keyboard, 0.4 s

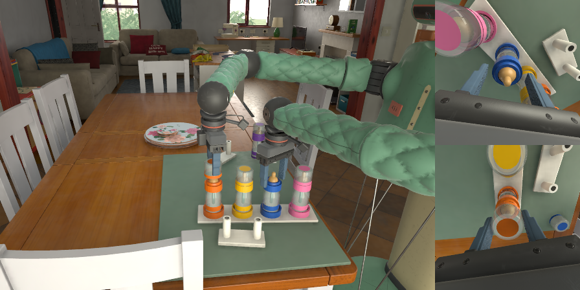R -7 432 822, 1 100 0, 25 0 -97, 50. L 173 475 828, 0 100 0, -79 0 -62, 69. Base. Camera 1393, 0 40 91, 100 -1 0

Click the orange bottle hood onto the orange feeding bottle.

R> d2 f20 x10 L> d2 r16 s2 q10 x1
